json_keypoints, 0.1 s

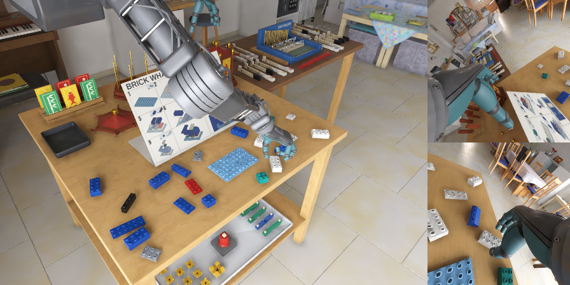R 429 -464 51, -1 0 -100, 76 -64 -1, 48, tips 15 16 124, 24 78 125, 6 78 126, -10 40 66. L 457 -51 378, 0 0 -100, -100 0 0, 96, tips 15 12 123, 21 -106 124, 4 -106 125, -13 -107 122. Base. Camera -259 -931 747, 51 59 -62, 76 -65 0
{"right": {"points": [429.4, -464.3, 170.9, 402.6, -442.2, 51.1, 454.5, -485.9, 50.7], "thumb": [15.1, 15.5, 124.2], "index": [23.6, 78.4, 125.2], "middle": [6.0, 78.4, 125.6], "ring": [-10.0, 40.4, 65.8]}, "left": {"points": [457.1, -51.2, 497.6, 399.1, -51.2, 377.6, 515.1, -51.2, 377.6], "thumb": [15.1, 12.0, 123.1], "index": [21.1, -105.7, 124.2], "middle": [4.0, -106.3, 125.3], "ring": [-12.5, -106.8, 121.6]}, "base": [0.0, 0.0, 0.000]}

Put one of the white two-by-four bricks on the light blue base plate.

{"right": {"points": [432.6, -465.1, 159.4, 408.5, -445.4, 39.6, 455.1, -484.4, 39.2], "thumb": [15.6, 23.0, 123.7], "index": [23.6, 74.9, 125.2], "middle": [6.0, 74.4, 124.6], "ring": [-10.0, 40.4, 64.8]}, "left": {"points": [457.1, -51.1, 497.7, 399.1, -51.1, 377.7, 515.1, -51.1, 377.6]}}
